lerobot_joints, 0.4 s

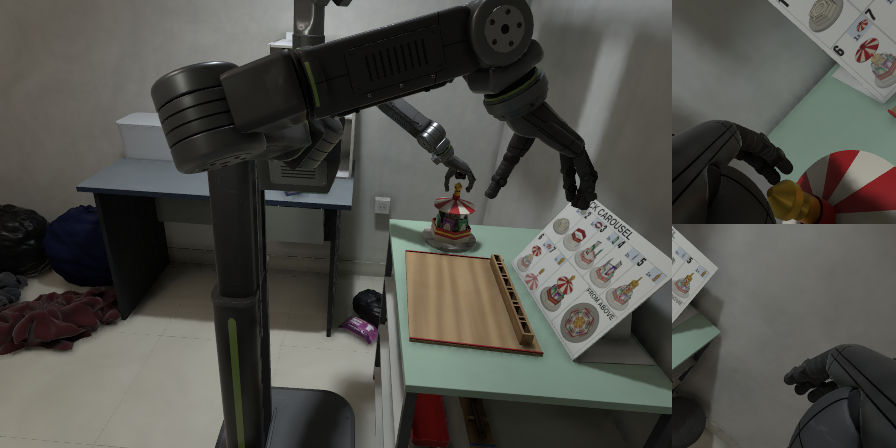R joints 53 113 -28 119 -75 70 -163, 370 -431 522, 0 0 -100, 100 0 0, 81, tips 13 -10 103, 18 89 104, 3 90 105, -11 90 102, -24 88 86. L joints 83 78 -112 104 38 -33 57, 509 406 192, 8 9 -99, -100 1 -8, 53, tips 12 -7 104, 20 -72 105, 5 -72 105, -8 -34 55, -18 -33 50. Torso joints 862. Base. Camera 139 -934 720, -1 89 -45, 100 4 5
{"right_j1.pos": 53.0, "right_j2.pos": 113.3, "right_j3.pos": -28.4, "right_j4.pos": 118.5, "right_j5.pos": -74.6, "right_j6.pos": 70.2, "right_j7.pos": -163.1, "right_grip.pos": 100, "right_thumb_x.pos": 12.5, "right_thumb_y.pos": -10.4, "right_thumb_z.pos": 103.3, "right_index_x.pos": 17.7, "right_index_y.pos": 89.0, "right_index_z.pos": 104.3, "right_middle_x.pos": 3.3, "right_middle_y.pos": 89.6, "right_middle_z.pos": 105.3, "right_ring_x.pos": -10.5, "right_ring_y.pos": 89.9, "right_ring_z.pos": 102.2, "right_little_x.pos": -23.7, "right_little_y.pos": 87.8, "right_little_z.pos": 85.8, "left_j1.pos": 83.0, "left_j2.pos": 78.0, "left_j3.pos": -112.0, "left_j4.pos": 104.4, "left_j5.pos": 37.6, "left_j6.pos": -33.4, "left_j7.pos": 57.3, "left_grip.pos": 66, "left_thumb_x.pos": 12.4, "left_thumb_y.pos": -6.5, "left_thumb_z.pos": 104.4, "left_index_x.pos": 19.7, "left_index_y.pos": -71.7, "left_index_z.pos": 105.4, "left_middle_x.pos": 5.0, "left_middle_y.pos": -72.2, "left_middle_z.pos": 105.3, "left_ring_x.pos": -7.9, "left_ring_y.pos": -33.7, "left_ring_z.pos": 55.1, "left_little_x.pos": -18.0, "left_little_y.pos": -33.0, "left_little_z.pos": 50.1, "t1.pos": 861.6, "forward.pos": 0.0, "left.pos": 0.0, "turn_left.pos": 0.0}

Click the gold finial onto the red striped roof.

{"right_j1.pos": 53.0, "right_j2.pos": 113.4, "right_j3.pos": -28.5, "right_j4.pos": 118.6, "right_j5.pos": -74.5, "right_j6.pos": 70.2, "right_j7.pos": -163.1, "right_grip.pos": 100, "right_thumb_x.pos": 12.5, "right_thumb_y.pos": -10.3, "right_thumb_z.pos": 103.3, "right_index_x.pos": 17.8, "right_index_y.pos": 89.0, "right_index_z.pos": 104.3, "right_middle_x.pos": 3.3, "right_middle_y.pos": 89.6, "right_middle_z.pos": 105.3, "right_ring_x.pos": -10.6, "right_ring_y.pos": 89.9, "right_ring_z.pos": 102.2, "right_little_x.pos": -23.7, "right_little_y.pos": 87.8, "right_little_z.pos": 85.8, "left_j1.pos": 87.2, "left_j2.pos": 79.8, "left_j3.pos": -110.5, "left_j4.pos": 105.6, "left_j5.pos": 45.6, "left_j6.pos": -36.4, "left_j7.pos": 49.3, "left_grip.pos": 66, "left_thumb_x.pos": 12.5, "left_thumb_y.pos": -6.6, "left_thumb_z.pos": 104.4, "left_index_x.pos": 19.5, "left_index_y.pos": -72.0, "left_index_z.pos": 105.4, "left_middle_x.pos": 5.3, "left_middle_y.pos": -72.7, "left_middle_z.pos": 104.8, "left_ring_x.pos": -8.0, "left_ring_y.pos": -33.8, "left_ring_z.pos": 55.3, "left_little_x.pos": -17.9, "left_little_y.pos": -33.0, "left_little_z.pos": 50.2, "t1.pos": 861.6, "forward.pos": 0.1, "left.pos": -0.1, "turn_left.pos": 0.0}
